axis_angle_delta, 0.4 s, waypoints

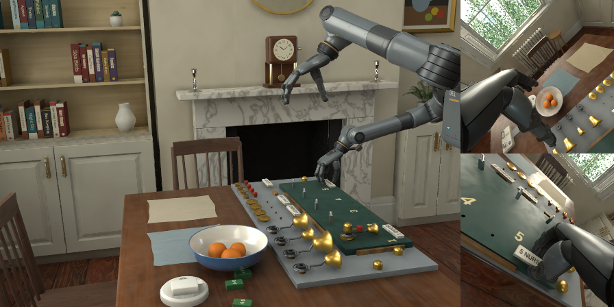R 411 -506 56, 0 -1 -100, 99 15 0, 30, tips 16 24 124, 26 70 125, 6 70 125, -13 40 64. L 606 -8 476, 0 0 -100, -100 0 0, 96, tips 17 13 122, 29 -106 123, 6 -107 125, -18 -107 121. Base. Camera 862 1358 654, -2 -97 -24, -100 3 -3

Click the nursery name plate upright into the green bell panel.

right position: -1.0 -0.1 1.5; rotation: -0.02 0.10 0.99 0.5; thumb: 0.0 0.0 0.0; index: 0.0 0.0 0.0; middle: 0.0 0.0 0.0; ring: 0.0 0.0 0.2
base: 0.0 0.0 0.0
